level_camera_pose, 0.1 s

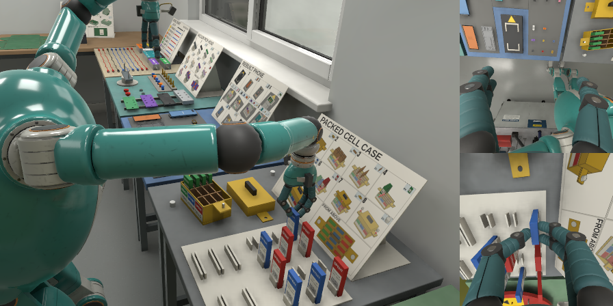R 204 606 840, 1 100 0, 93 0 38, 9, tips 0 -16 146, 12 10 147, -12 10 147. L -239 291 1266, 0 100 0, 38 -1 -92, 126, tips 0 75 145, 12 -74 147, -12 -74 147. Base. Camera 696, 2 46 89, 100 -5 0
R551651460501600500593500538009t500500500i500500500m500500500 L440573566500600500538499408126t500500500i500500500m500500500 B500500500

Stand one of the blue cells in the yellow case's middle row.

R551649460500600500593500538000t500526487i500480490m500482491
